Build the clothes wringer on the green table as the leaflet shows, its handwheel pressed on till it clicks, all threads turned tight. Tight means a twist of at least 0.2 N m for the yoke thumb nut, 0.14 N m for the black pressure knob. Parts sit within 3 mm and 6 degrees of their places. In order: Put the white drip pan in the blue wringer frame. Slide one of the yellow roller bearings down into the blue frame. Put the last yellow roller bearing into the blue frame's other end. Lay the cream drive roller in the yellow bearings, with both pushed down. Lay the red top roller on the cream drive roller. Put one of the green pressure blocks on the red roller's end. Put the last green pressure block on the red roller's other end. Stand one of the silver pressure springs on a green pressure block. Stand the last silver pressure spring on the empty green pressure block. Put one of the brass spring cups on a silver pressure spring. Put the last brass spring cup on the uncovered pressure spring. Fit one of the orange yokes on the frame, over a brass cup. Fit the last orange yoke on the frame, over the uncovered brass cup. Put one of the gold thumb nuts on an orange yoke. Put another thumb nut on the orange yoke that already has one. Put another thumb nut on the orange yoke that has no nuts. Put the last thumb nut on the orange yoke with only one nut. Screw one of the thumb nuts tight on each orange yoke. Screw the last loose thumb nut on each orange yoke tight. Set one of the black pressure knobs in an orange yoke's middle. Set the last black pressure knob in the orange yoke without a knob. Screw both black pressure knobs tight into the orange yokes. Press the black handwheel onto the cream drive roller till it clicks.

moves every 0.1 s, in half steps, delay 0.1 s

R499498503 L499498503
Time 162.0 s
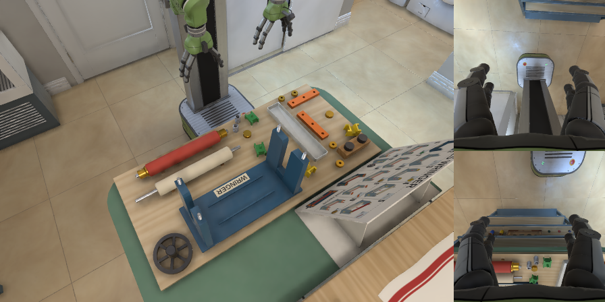C557 R472669451500600500584500554126t518426647i518574647m482574647r482426647e444633518 L541669497500600500416500446126t518574647i518426647m482426647r482574647e527625570

R499492503 L499494503
R499480503e500482500 L499480503e500482500
R499464503e500466500 L499464503e500466500
R499454503e500456500 L499454503e500456500
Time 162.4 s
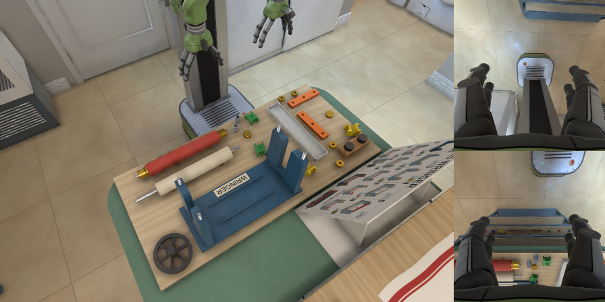C557 R472665451500600500584500554126t518426647i518574647m482574647r482426647e444629518 L541665497500600500416500446126t518574647i518426647m482426647r482574647e527622570

R499458503e500458500 L499458503e500458500
R501470502e500470500 L501470502e500468500
hold
R498498501
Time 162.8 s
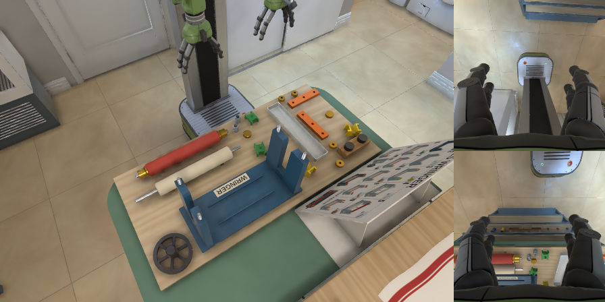C557 R472658451500600500584500554126t518426647i518574647m482574647r482426647e444622518 L541658497500600500416500446126t518574647i518426647m482426647r482574647e527615570

hold
hold
hold
B501499500
B503495500
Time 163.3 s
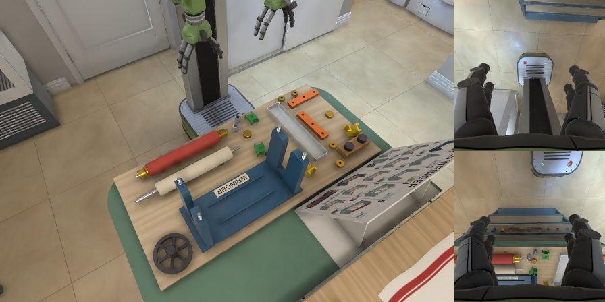C557 R472659451500600500584500554126t518426647i518574647m482574647r482426647e444623518 L541659496500600500416500446126t518574647i518426647m482426647r482574647e527615569

B508489500
B514482499
L495500493 B519474499
B524467498
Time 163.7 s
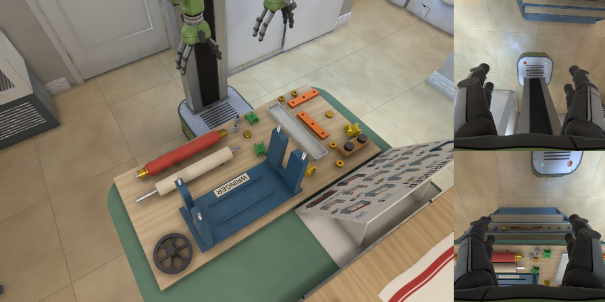C557 R469658446500600499584501554126t518426647i518574647m482574647r482426647e441623510 L539658491500600500416500446126t518574647i518426647m482426647r482574647e523615561

B528461498
B532457498
B535452498
B538448498
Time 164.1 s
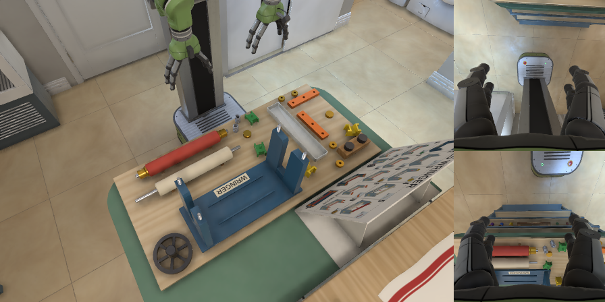C557 R461658425500600500584500554126t518426647i518574647m482574647r482426647e432623489 L531659470500600500415500447126t518574647i518426647m482426647r482574647e515615540

B540445498
B541443498
B542442497
B543442497
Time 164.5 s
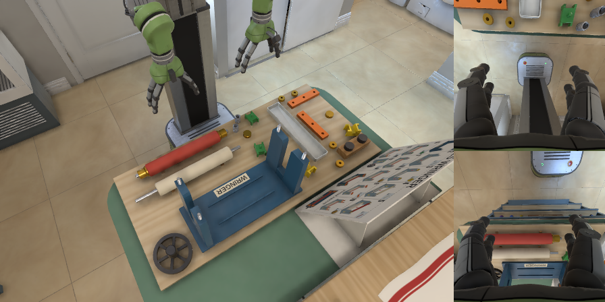C557 R449659398500600500585500553126t518426647i518574647m482574647r482426647e421623462 L520659443500600500415500447126t518574647i518426647m482426647r482574647e504615512

B542443497
B541445498
B538447498
B536451498
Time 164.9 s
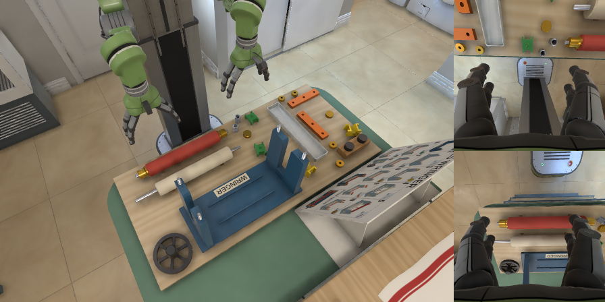C557 R437659370500600500585500553126t518426647i518574647m482574647r482426647e410623435 L508659414500600500415500448126t518574647i518426647m482426647r482574647e493615485

B533455498
B529460498
B525465499
B521472499
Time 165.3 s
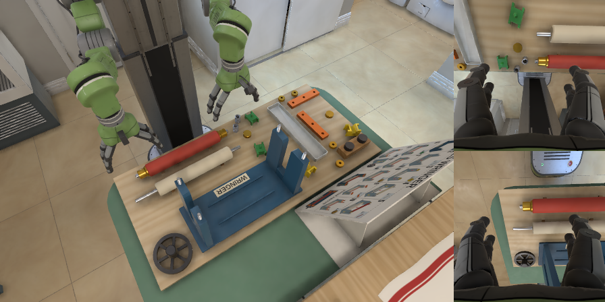C557 R427659349500600500585500552126t518426647i518574647m482574647r482426647e401623415 L498659392500600500414500448126t518574647i518426647m482426647r482574647e485615465

B516479499
B510486499
B505493500
hold
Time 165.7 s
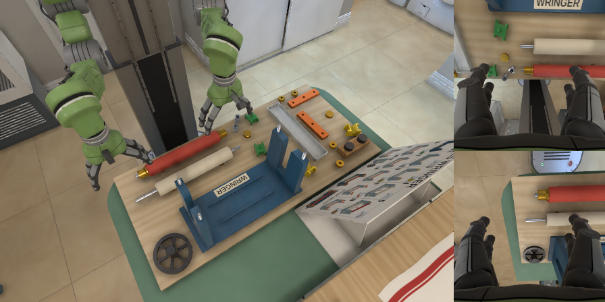C557 R423659339500600500585500552126t518426647i518574647m482574647r482426647e398622408 L494659383500600500414500448126t518574647i518426647m482426647r482574647e482615457

hold
hold
hold
hold
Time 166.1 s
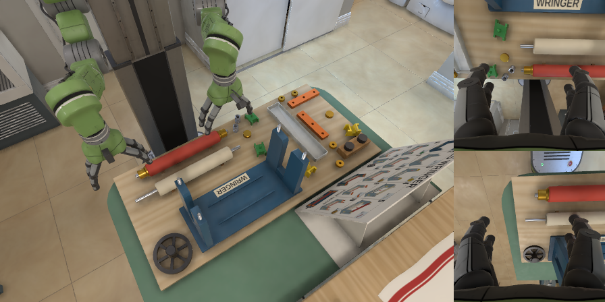C557 R424658340500600500585500552126t518426647i518574647m482574647r482426647e398623407 L495658384500600500414500448126t518574647i518426647m482426647r482574647e482615457

hold
hold
hold
hold
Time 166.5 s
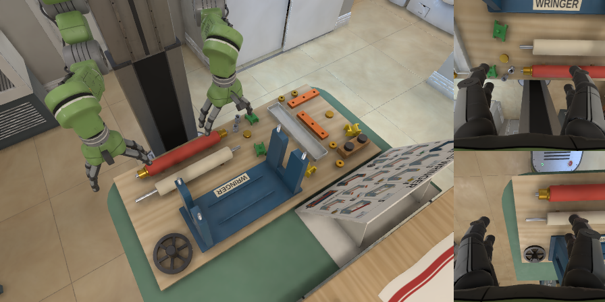C557 R423659339500600500585500552126t518426647i518574647m482574647r482426647e398623407 L494659383500600500414500448126t518574647i518426647m482426647r482574647e482615457

R503494492500508500500t500504500i500496500m500496500r500504500 L516512506t500496500i500504500m500504500r500496500
R508490477500518500500t500509500i500491500m500491500r500509500e509488476 L534528509t500490500i500510500m500510500r500490500
R509482455500528500500t500512500i500488500m500488500r500512500e515476459 L560542513t500488500i500512500m500512500r500488500
R510472437500534500500t500510500i500489500m500489500r500511500 L583548516500500500500t500490500i500511500m500511500r500489500
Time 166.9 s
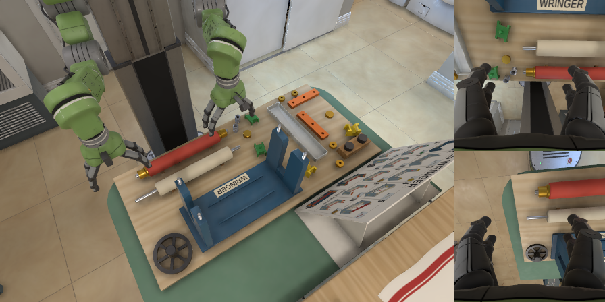C557 R424657336500600500590500544119t518432647i518567647m482567647r482433647e400620402 L499662384500600500414500448118t518567647i518433647m482433647r482567647e482617457

R506466423500538500500t500507500i500489500m500489500r500511500 L601548522t500493500i500511500m500511500r500489500
R498460420500540500500t500506500i500496500m500496500r500504500 L606540524502498499500t500494500i500511500m500511500r500489500
R489456420498540501500t500505500i500496500m500496500r500504500 L608532523t500495500i500511500m500511500r500489500
R483452420497540499500t500504500i500501500m500501500r500499500 L607528521t500494500i500511500m500511500r500489500
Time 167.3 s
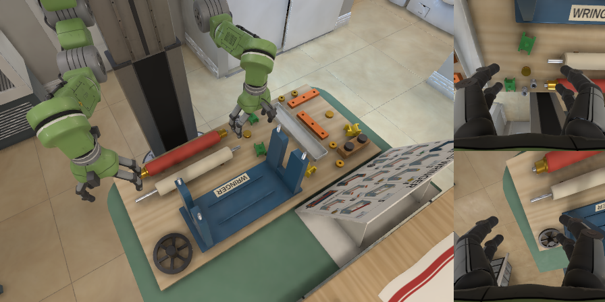C557 R425650320500600501598500517098t518443647i518557647m482557647r482443647e404613386 L520672388499600501415500448095t518557647i518446647m482446647r482554647e486620454

R478448418497540499500t500505501i500483500m500483500r500517500 L609528521499500498500t500493500i500511500m500511500r500489500
R477446421497538499500t500498500i500499500m500499500r500501500 L608530519t500492500i500510500m500510500r500490500
R480450434498530501500t500501500i500499500m500499500r500501500 L608532512497500497500t500492500i500505500m500505500r500495500
R486460452498522501500t500500499i500505499m500505499r500495499 L604532510t500491500i500504500m500504500r500496500
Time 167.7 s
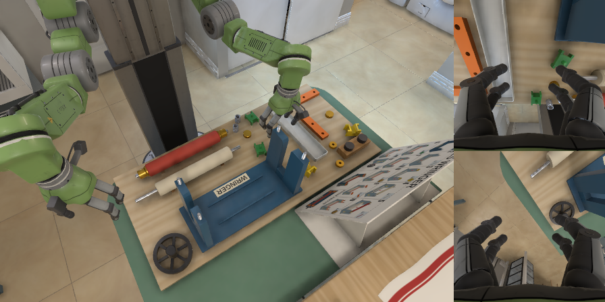C557 R421640302500600501599500489088t518446647i518549647m482549647r482451647e405603371 L543679392499600501415499448074t518549647i518458647m482458647r482542647e495621448

R493476475 L582524508t500491500
L557514506i500516498m500516498r500484498
L528506503t500499500i500501500m500501500r500499500
Lt500499500
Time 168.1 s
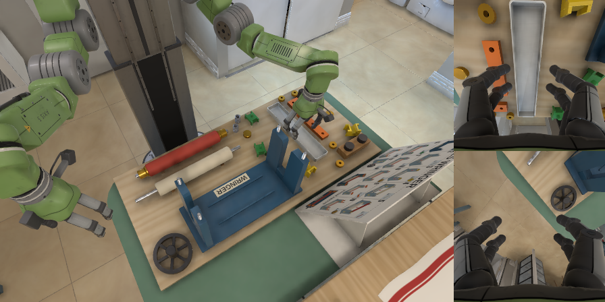C557 R420636297500600501598500482090t518447647i518553646m482553646r482447646e405601368 L559684393499600500415499448057t518539647i518466646m482466646r482534646e502621444

L499498503
hold
hold
hold
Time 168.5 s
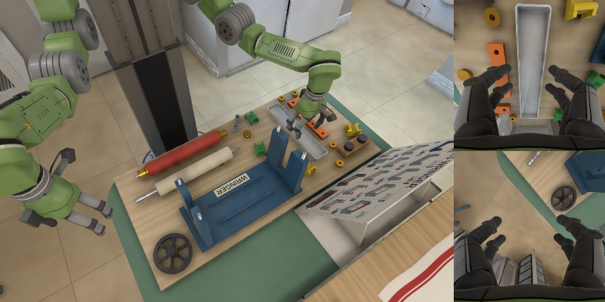C557 R419636297500600500598500482090t518447647i518553646m482553646r482447646e405601368 L560684393500600500415500448061t518539647i518462647m482462647r482538647e502621444

hold
hold
hold
R497498503
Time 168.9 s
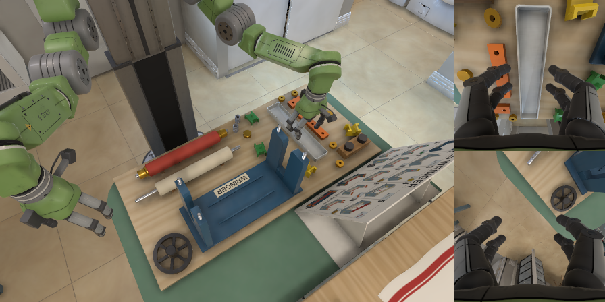C557 R420636297500600500598500483090t518447647i518553646m482553646r482447646e405601368 L560684393500600500415500448061t518539647i518461647m482461647r482539647e502621444

hold
hold
L497498503
hold
hold
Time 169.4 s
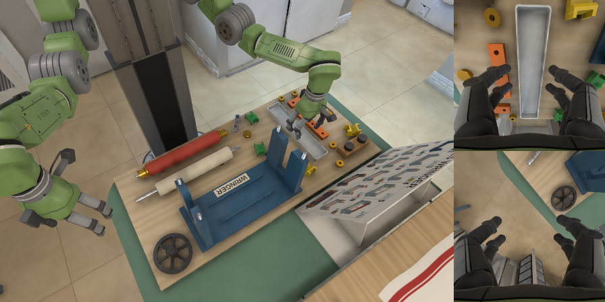C557 R419636297500600500598500483090t518447647i518553646m482553646r482447646e405601368 L559684393500600500415500448061t518539647i518461647m482461647r482539647e502621445

hold
L496510502
L494520502
L494530502
L496534502
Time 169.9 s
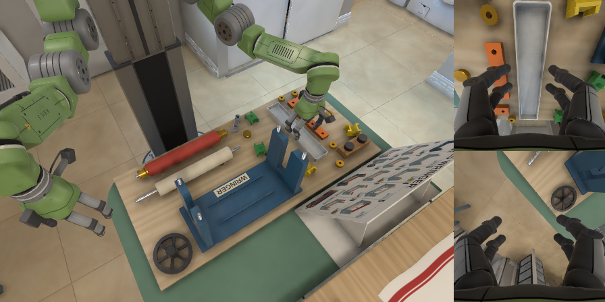C557 R419636297500600500598500483090t518447647i518553646m482553646r482447646e405601368 L559686393500600500415500448061t518539647i518461647m482461647r482539647e501623445

L498530501
L498518501499498498500t500497500i500503500m500503500r500497500
L498506501t500495500i500505500m500505500r500495500
L499502503500500500500t500495500
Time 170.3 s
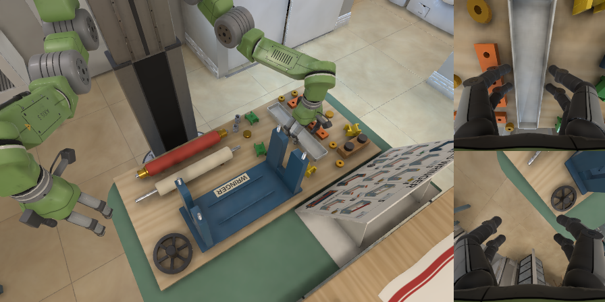C557 R419636297500600500598500483090t518447647i518553646m482553646r482447646e405601368 L558692393500600500415500447059t518538647i518462647m482462647r482538647e501624445

Lt500495499i500507499m500507499r500493499
Lt500487497i500518496m500518496r500482496
Lt500482495i500525493m500526493r500475493
Lt500485497i500521495m500521495r500479495
L498496501t500491498i500514497m500514497r500486497
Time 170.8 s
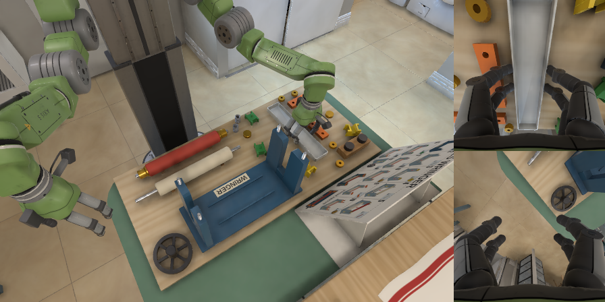C557 R419636297500600500598500483090t518447647i518553646m482553646r482447646e405601368 L559692393500600500415500447049t518533646i518467646m482467646r482533646e501624445

L498488501t500493499i500510498m500510498r500490498
L496476502t500495499i500507499m500508499r500493499
L488454503497494499500t500496499i500506499m500506499r500494499
L472434501495482498500
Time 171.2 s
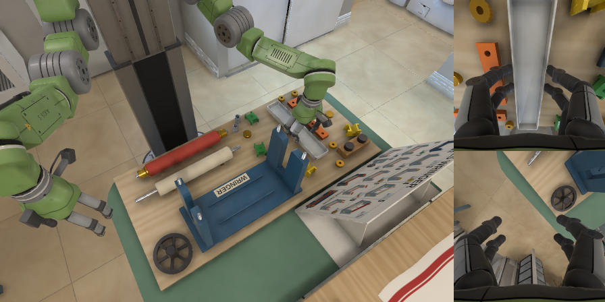C557 R419636297500600500598500483090t518447647i518553646m482553646r482447646e405601368 L558687393500600499416500446051t518534646i518467646m482467647r482533646e500623446

L441438499492462497500t500495499i500507499m500507499r500493499
L413452496490446498500t500493499i500510498m500510498r500490498
L398466492491434499500t500492499i500511498m500511498r500489498
L393476483492428501500
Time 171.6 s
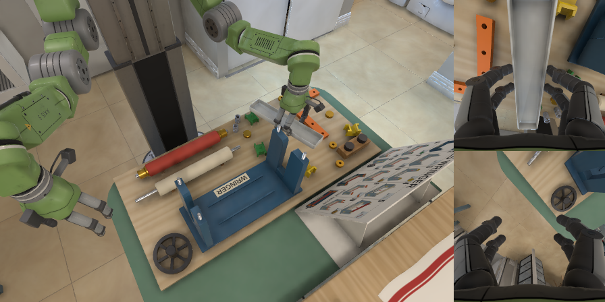C557 R419636298500600500598500483090t518447647i518553646m482553646r482447646e405601368 L542676391504600493440497420051t518533646i518467646m482467646r482533646e489624454

L395486473493426505500
L398492466494426507500t500493499i500510498m500510498r500490498
L401496458498428510500t500494499i500509499m500509499r500491499
L404498450500430511500t500495499i500508499m500508499r500492499
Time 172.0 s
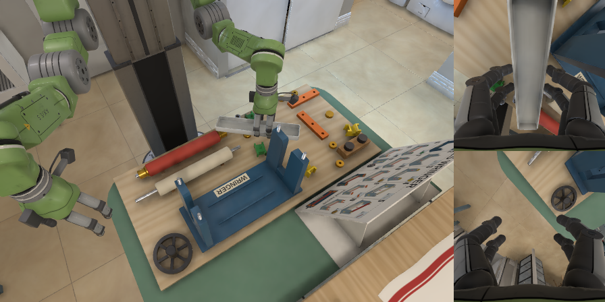C557 R419636297500600500598500483090t518447647i518553646m482553646r482447646e405601368 L520674384505600492490493401051t518533646i518467646m482467646r482533646e484626457

L412502442504432509500i500507499r500493499
L416508436506436508500
L423514428506442508500m500507499
L434518428506452508500
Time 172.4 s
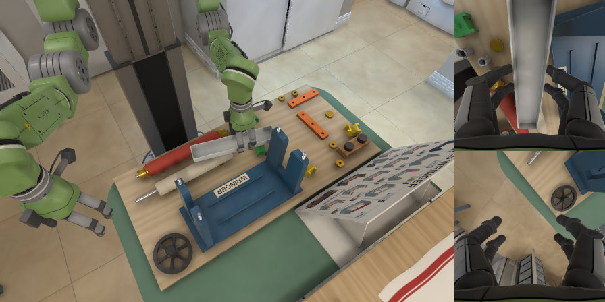C557 R419636297500600500598500483090t518447647i518553646m482553646r482447646e405601368 L502676371502600498536497407051t518533646i518466646m482466647r482533647e485628446

L452518444502466506500
L470514465499480503500
L487508484499490503500
hold
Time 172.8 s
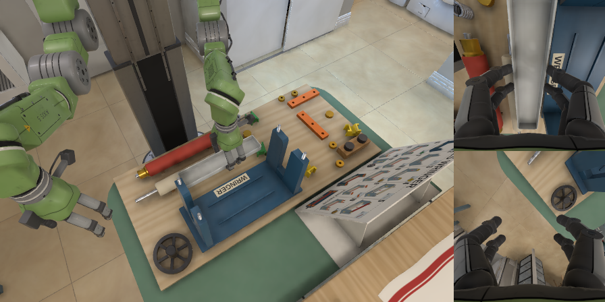C557 R419636297500600500598500483090t518447647i518553646m482553646r482447646e405601368 L495679362500600500552500415051t518533646i518466646m482466647r482533647e484628438

hold
hold
L501498502
hold
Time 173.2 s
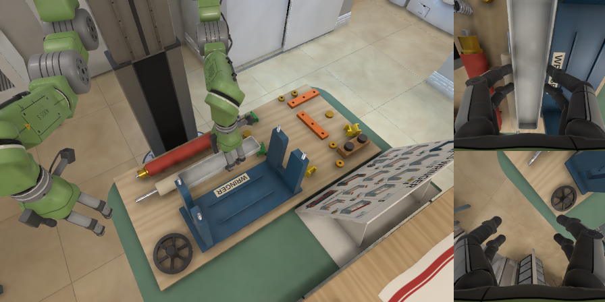C557 R419636297500600500598500482090t518447647i518553646m482553646r482447646e405601368 L495679362500600500552500415051t518533646i518466646m482466647r482533647e484628438

hold
L501498502
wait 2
L507500495
L515502485
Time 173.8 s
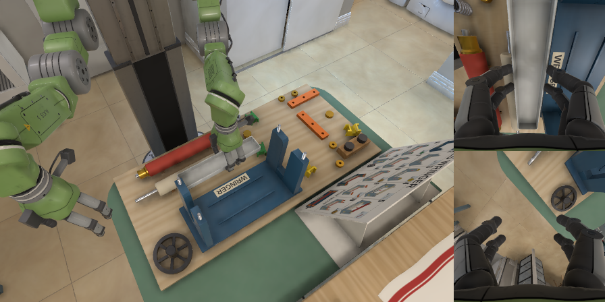C557 R419636297500600500598500483090t518447647i518553646m482553646r482447646e405601368 L495679362500600500552500415051t518533646i518466646m482466647r482533647e485628437

L523504473498500501500
L529506461499500503500
L534508453
L534512448
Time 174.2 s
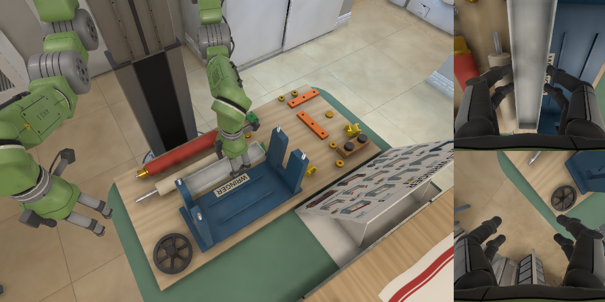C557 R419636297500600500598500483090t518447647i518553646m482553646r482447646e405601368 L500681354498600500552501415051t518533646i518466646m482466647r482533647e488626429

L534514448
L534514448
L531512452
L527508458
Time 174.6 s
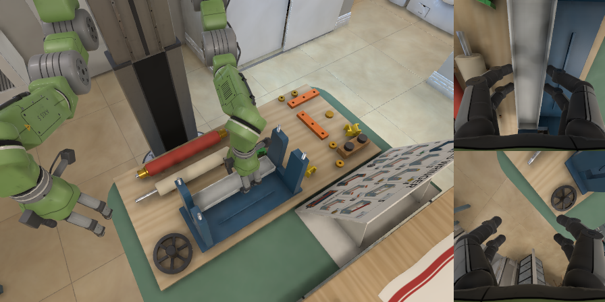C557 R419636297500600500598500483090t518447647i518553646m482553646r482447646e405601368 L507684343498600500552501415051t518533646i518466646m482466647r482533647e492622417

L520506470
L514502481
L508500492
hold
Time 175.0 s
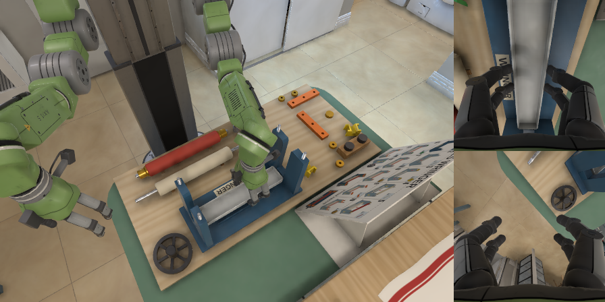C557 R419636297500600500598500483090t518447647i518553646m482553646r482447646e405601368 L511686336498600500552501415051t518533646i518466646m482466647r482533647e494620412

hold
hold
L498502505
L498508505
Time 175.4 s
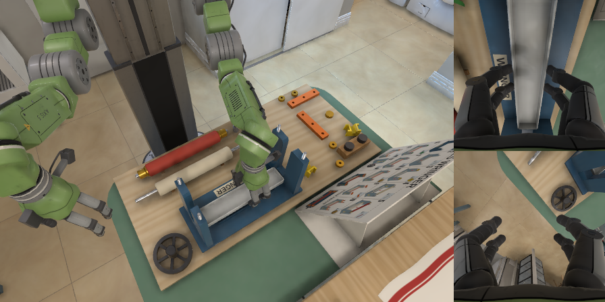C557 R419636297500600500598500483090t518447647i518553646m482553646r482447646e405601368 L511686336499600499552500415051t518533646i518466646m482466647r482533647e493620412

L499512503
L499512503
L499510503
L502508504
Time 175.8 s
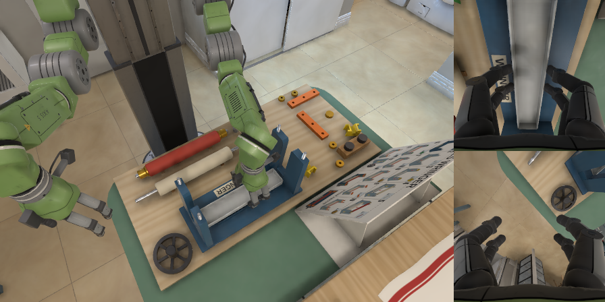C557 R419636297500600500598500483090t518447647i518553646m482553646r482447646e405601368 L511689336498600500552500415051t518533646i518466646m482466647r482533647e493621412

hold
hold
Lt500497500i500506499m500506499r500495499
Lt500499500i500502500m500502500r500498500
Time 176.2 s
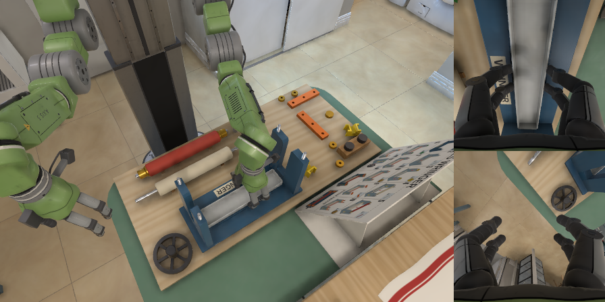C557 R419636297500600500598500483090t518447647i518553646m482553646r482447646e405601368 L511689336499600499552500415054t518535647i518465647m482465647r482535647e493621412

Lt500501500i500499500m500499500r500501500
Lt500501500m500498500r500501500
Lt500502500i500498500m500498500r500502500
Lt500503500i500497500m500498500r500503500
L499498503t500506500i500494500m500495500r500506500
Lm500494500r500506500
Lt500504500
Lm500498500
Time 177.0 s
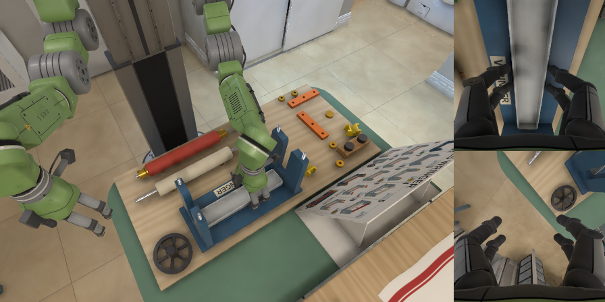C557 R419636297500600500598500483090t518447647i518553646m482553646r482447646e405601368 L511689336498600499552500415064t518540647i518460647m482460647r482540647e493621412

L500498504i500499500
hold
L499498503
hold
L499490503
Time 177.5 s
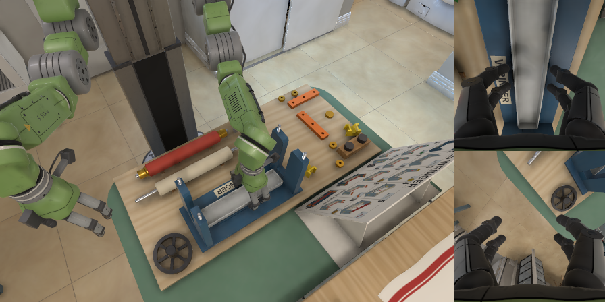C557 R419636297500600500598500483090t518447647i518553646m482553646r482447646e405601368 L511689336498600499552500415066t518541647i518459647m482459647r482541647e493621412

L502476504
L502452504t500494500i500506500m500506500r500494500
L500424504t500490500i500510500m500510500r500490500
L500400504500498500500t500490499i500515498m500515498r500485498
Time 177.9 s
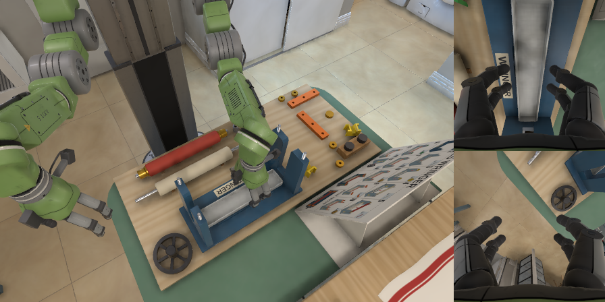C557 R419636297500600500598500483090t518447647i518553646m482553646r482447646e405601368 L511680336499600499552500415058t518537647i518463647m482463647r482537647e493619413

L502390506t500499500i500501500m500501500r500499500
L513388510497492499500t500498500i500502500m500502500r500498500
L527390521497482497500t500486497i500517496m500518496r500483496
L544398531495468498500t500498500i500501500m500501500r500499500
